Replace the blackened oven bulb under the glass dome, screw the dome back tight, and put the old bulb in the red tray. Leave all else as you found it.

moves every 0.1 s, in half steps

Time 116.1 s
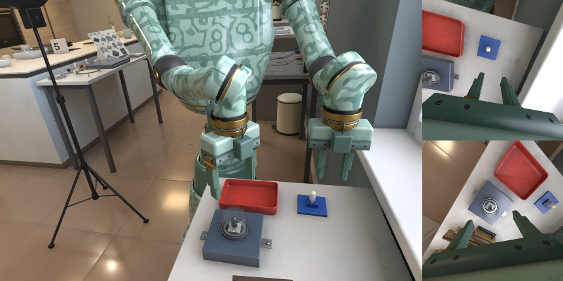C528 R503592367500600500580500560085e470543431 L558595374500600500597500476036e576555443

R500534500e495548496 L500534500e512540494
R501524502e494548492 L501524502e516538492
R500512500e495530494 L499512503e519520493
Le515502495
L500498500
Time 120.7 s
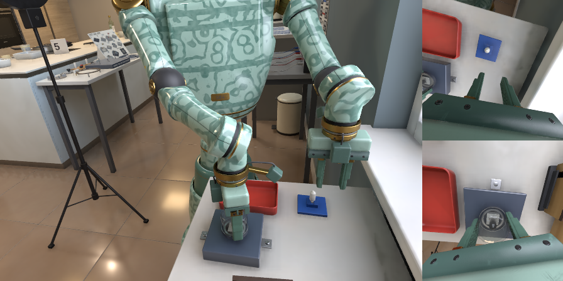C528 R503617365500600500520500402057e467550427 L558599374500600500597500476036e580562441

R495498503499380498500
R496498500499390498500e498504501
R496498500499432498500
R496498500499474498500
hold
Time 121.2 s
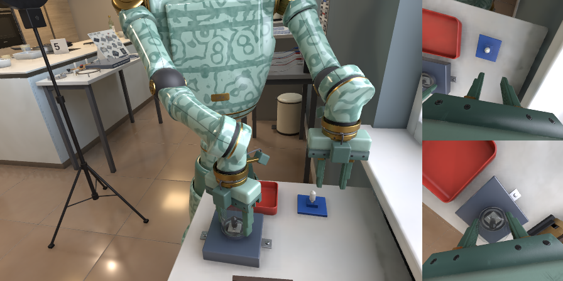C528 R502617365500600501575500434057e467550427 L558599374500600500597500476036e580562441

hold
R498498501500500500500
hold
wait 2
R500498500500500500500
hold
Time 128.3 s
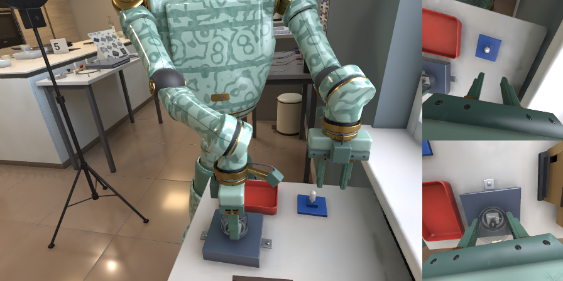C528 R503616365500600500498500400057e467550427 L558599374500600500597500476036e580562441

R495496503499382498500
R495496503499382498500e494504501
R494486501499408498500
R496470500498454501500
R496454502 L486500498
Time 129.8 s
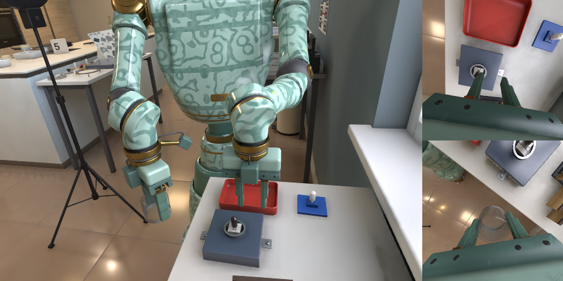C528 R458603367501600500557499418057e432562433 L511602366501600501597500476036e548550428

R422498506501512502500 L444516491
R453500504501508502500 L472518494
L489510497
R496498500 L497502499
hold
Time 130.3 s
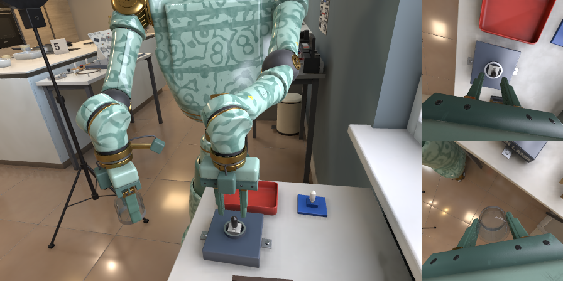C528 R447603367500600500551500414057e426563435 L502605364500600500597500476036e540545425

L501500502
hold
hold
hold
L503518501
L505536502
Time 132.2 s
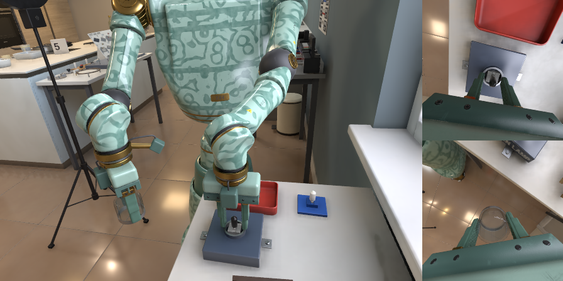C528 R447603367500600500551500414057e426563435 L503614364500600500597500476036e539544426

L501498502500500500472
hold
hold
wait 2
L498488501500500500495
L499476503500500500504
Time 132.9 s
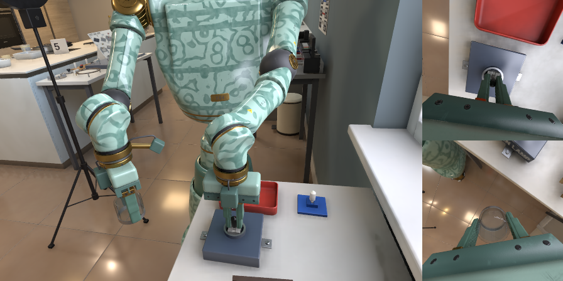C528 R447603367500600500551500414057e426563435 L503614364500600500597500476012e539545426

L503468510
L506470521
L517482547502502499500
L527494574
L534500588e550578567
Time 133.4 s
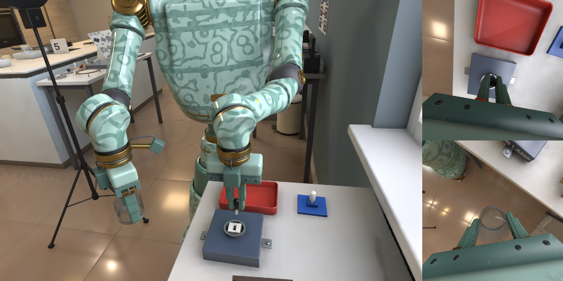C528 R447603367500600500551500414057e426563435 L506607374500600500597500475013e547557434

L535500595502502499500e545568571
L533506591
L530512586
L525516566
L516518544
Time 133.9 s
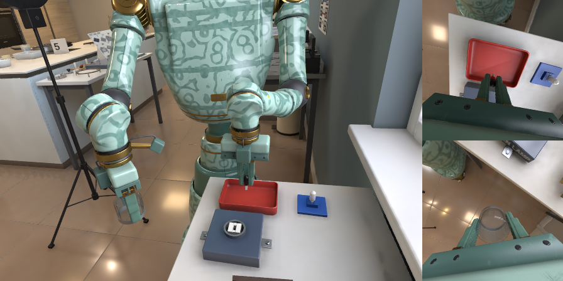C528 R447603367500600500551500414057e426563435 L514609396500600499597500474013e557572452

L507514523
hold
hold
hold
L500514500
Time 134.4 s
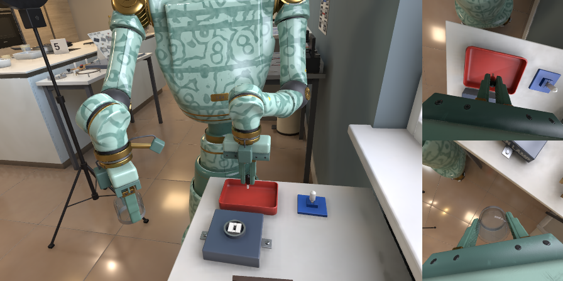C528 R447603367500600500551500414057e426563435 L515611398500600500597500474013e558573454

L500530500
L501536502
L501534502
L503528501
L500516500
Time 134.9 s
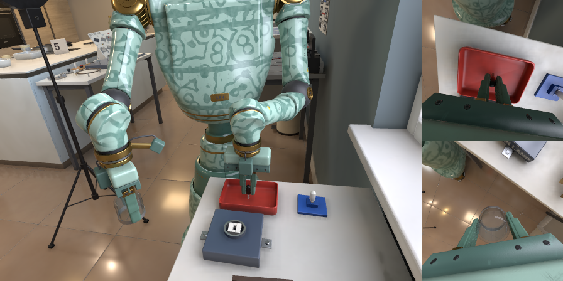C528 R447603367500600500551500414057e426563435 L515619398500600500597500474013e560573455

L500506500
hold
L501500502
hold
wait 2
L500498500500500500523
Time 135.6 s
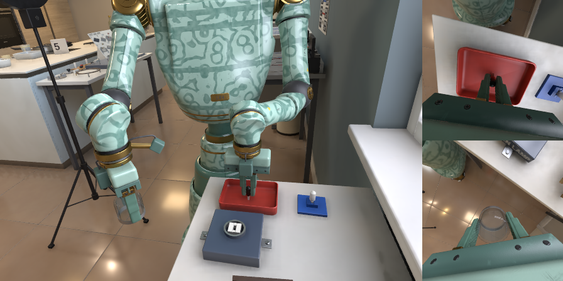C528 R447603367500600500551500414057e426563435 L515620398500600500597500474013e560573455

L500492500
L500474500
L502458499
L516450496
L536454491
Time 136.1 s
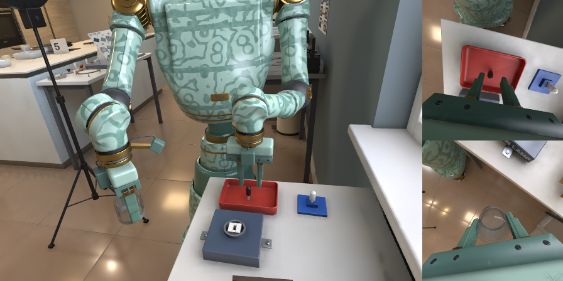C528 R447603367500600500551500414057e426563435 L518611398500600500597500474036e560573455

L563472483500502500500
L584492475
L594500472
L594500472
L592500473
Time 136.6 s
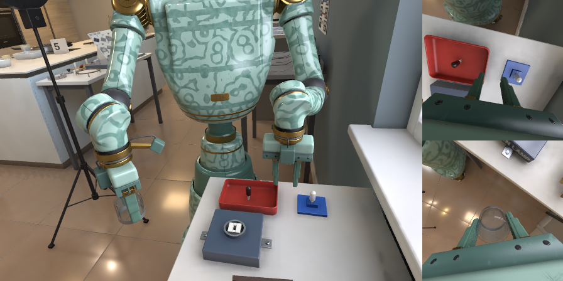C528 R447603367500600500551500414057e426563435 L538609392500600500596500473036e572572454

L588500475500502500500
L569498481
L547498487
L524500494
hold
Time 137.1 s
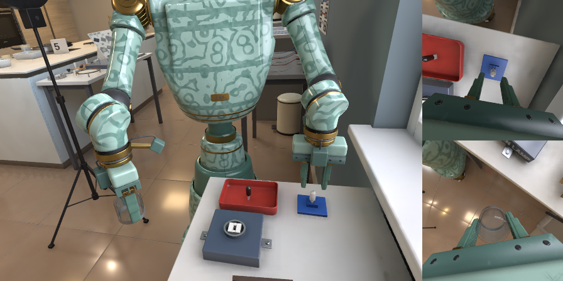C528 R447603367500600500551500414057e426563435 L554609387500600500596500472036e581570453

hold
L500498500
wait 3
L501522502499502498500
L502542504
L501546502500502500500
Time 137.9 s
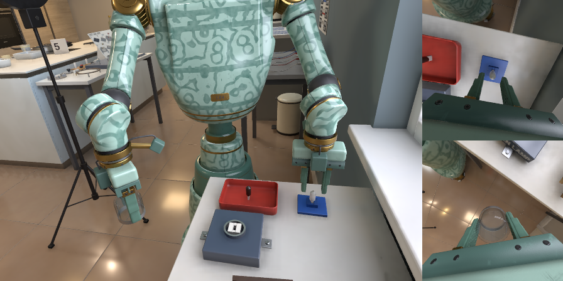C528 R447603367500600500551500414057e426563435 L555614387501600500596499472036e581570454

L501538502
L501524502
L501510502
hold
hold
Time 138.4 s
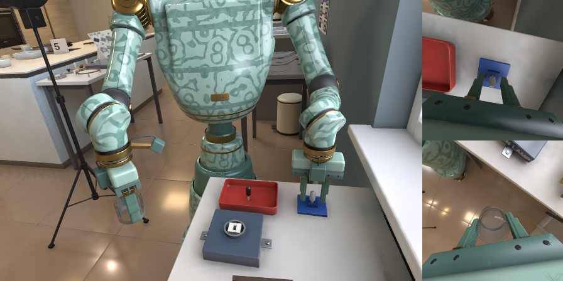C528 R447603367500600500551500414057e426563435 L555620388500600500596500471036e581571455

hold
L500498500500500500473
hold
hold
hold
L500490500
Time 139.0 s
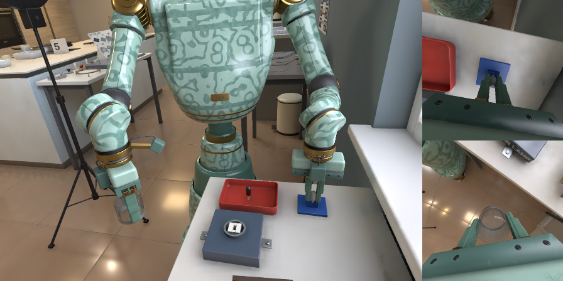C528 R447603367500600500551500414057e426563435 L555619387500600500596500471013e581571455

L500472500500500500495
L489460497500500500504
L472456489
L446464478500498500500
L422480466
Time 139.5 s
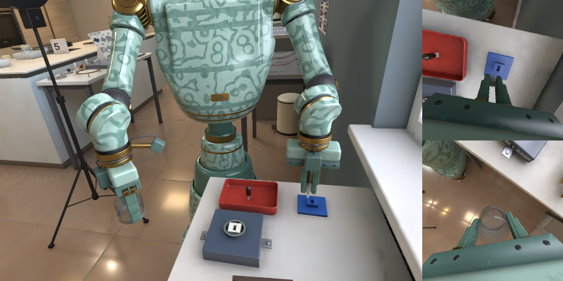C528 R447602367500600500551500414057e426563435 L549610385500600500596500472013e577569450

L405490459500498500500
L399492455
L399492455498498501500
L399492457497496499500
L399492457
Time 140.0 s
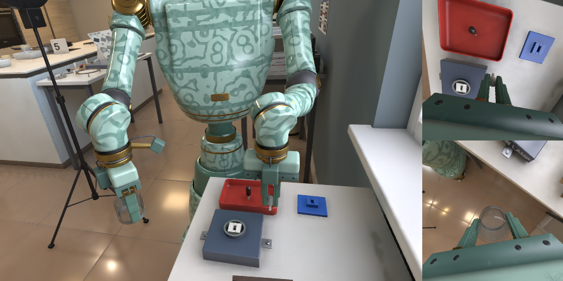C528 R447602367500600500551500414057e426563435 L522609373501600501597500474013e557561436

L399492457498498501500
L416498462
L443508475496498502500
L470512486
L488508495
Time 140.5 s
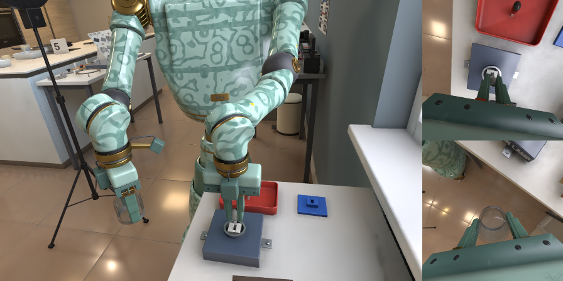C528 R447603367500600500551500414057e426563435 L504609365501600500597500475013e540546427

hold
hold
hold
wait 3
L500502500
L501506497
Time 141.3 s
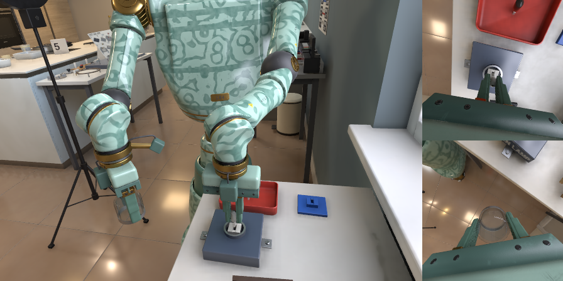C528 R447603367500600500551500414057e426563435 L503610364500600500597500476013e540546426

L501508497500502500500
L500510500
L500510500
L500510500
L502510499
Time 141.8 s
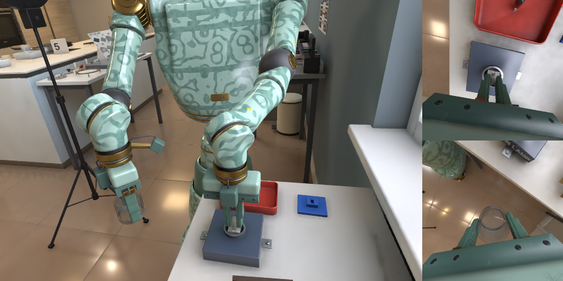C528 R447603367500600500551500414057e426563435 L503613364500600500597500475013e538544426

L500510500
L500512500
L503516501
L503518501
hold
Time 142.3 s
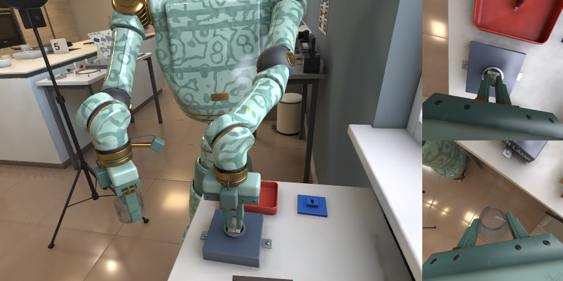C528 R447602368500600500551500414057e426563435 L503614364500600500597500475013e537542425

L503518501
hold
L503516501
L503512501
L503506501
L503500501
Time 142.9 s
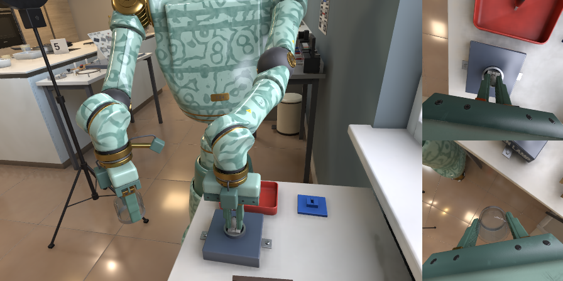C528 R447603367500600500551500414057e426563435 L503614364500600500597500475013e537543426

L503498501
L501496502
hold
hold
L502496499500500500523
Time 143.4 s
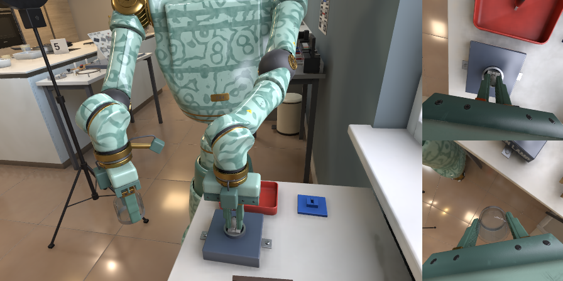C528 R447602367500600500551500414057e426563435 L503614364500600500597500475013e538544426

hold
L501498502
hold
L499498503
L499478503
R503498501 L501458502
